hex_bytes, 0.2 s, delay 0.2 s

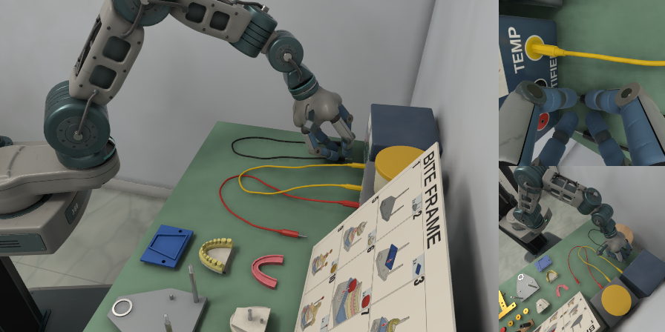R 189 572 782, 50 86 -7, -51 36 78, 21, tips 0 -21 157, 18 0 157, 0 19 157, -19 0 157. Base. Camera 607, -1 62 78, 100 2 0

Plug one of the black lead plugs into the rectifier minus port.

80480880C800800800DF0800800800800800800800800800800800800800800800
